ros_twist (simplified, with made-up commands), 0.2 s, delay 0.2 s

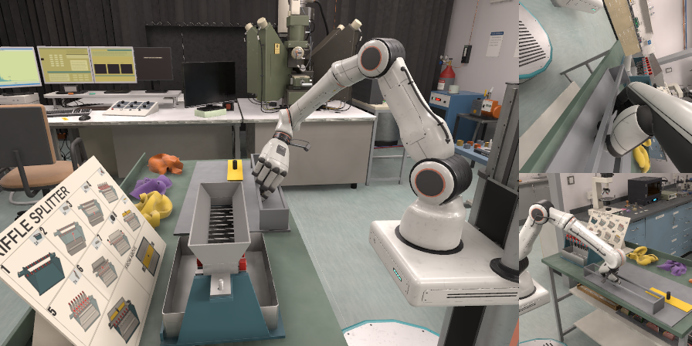R 503 -307 29, 49 1 -87, -2 100 1, 21, tips 21 37 177, 21 97 178, 9 61 105, -14 57 93, -31 55 84. Base. Camera 561 785 509, -4 -94 -35, -100 4 1

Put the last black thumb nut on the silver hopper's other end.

twist: {linear: {x: 0.000, y: 0.000, z: 0.012}, angular: {x: 0.00, y: 0.00, z: 0.00}}
gripper: {position: 0.016}
thumb: {thumb_x: 0.000, thumb_y: 0.020, thumb_z: -0.001}
index: {index_x: -0.003, index_y: -0.025, index_z: -0.002}
middle: {middle_x: 0.000, middle_y: 0.000, middle_z: 0.000}
ring: {ring_x: 0.000, ring_y: 0.000, ring_z: 0.000}
little: {little_x: 0.000, little_y: 0.000, little_z: 0.000}
cmd_vel: {linear: {x: 0.000, y: 0.000}, angular: {z: 0.00}}
